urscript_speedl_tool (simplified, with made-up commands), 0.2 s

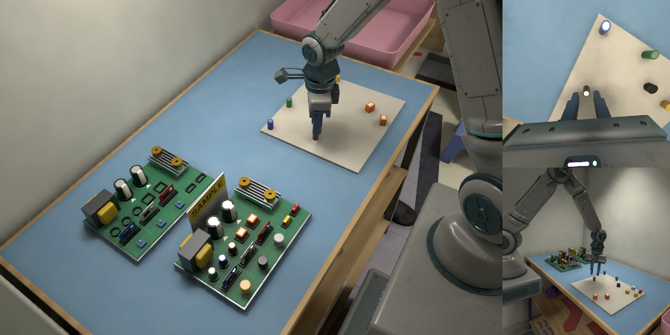R 115 716 745, 0 100 0, 3 0 100, 27. Base. Camera 774, -5 76 65, 100 6 0

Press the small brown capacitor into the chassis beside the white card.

speedl(in_tool([0.001, -0.001, 0.010, 0.00, 0.00, 0.00]), a=5)
rq_move(192)
set_base([0.000, 0.000, 0.00])
